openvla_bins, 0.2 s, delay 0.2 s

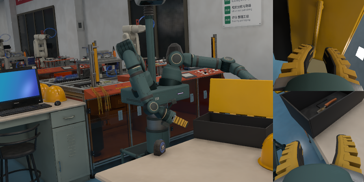R 245 171 1786, 87 43 24, 24 5 -97, 66. L 623 13 1931, -64 21 -74, -9 -98 -20, 24. Camera 580, -7 -98 -17

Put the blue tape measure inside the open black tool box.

107 130 102 108 104 154 183 125 112 132 142 129 115 63
